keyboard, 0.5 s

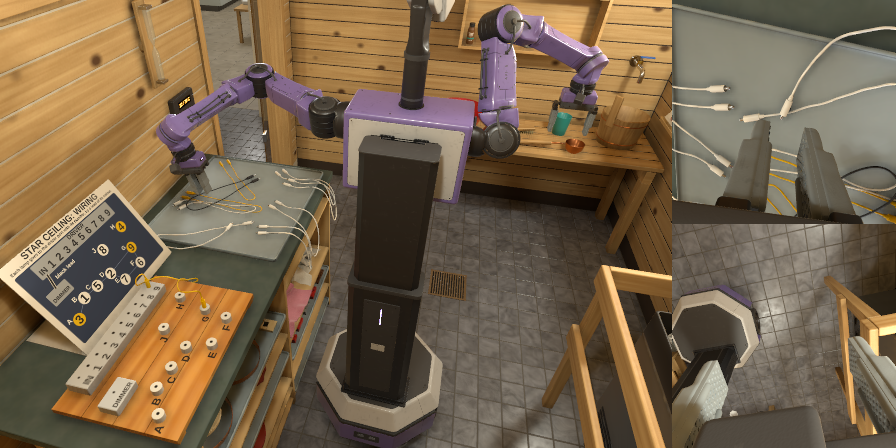R 741 662 1339, 0 100 0, 96 0 -26, 94. L -417 816 1215, 25 97 0, -94 24 25, 23. Base. Camera 1023, 0 62 79, 100 -1 0

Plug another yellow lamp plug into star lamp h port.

L> a11 w138 k1 q12 l3
